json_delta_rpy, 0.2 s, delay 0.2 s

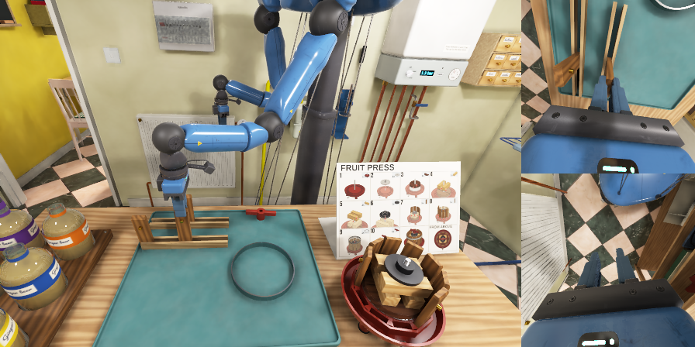R 285 -267 135, 0 0 -100, 0 100 0, 30. L 593 355 150, 0 0 -100, 33 94 0, 11. Base. Camera 625 925 617, -37 -76 -53, -91 41 5

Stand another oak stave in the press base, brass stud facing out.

{"left": {"position": {"x": -9.6, "y": 25.6, "z": 14.5}, "rotation": {"roll": -0.2, "pitch": 0.4, "yaw": -0.5}, "grip": 0.00}}
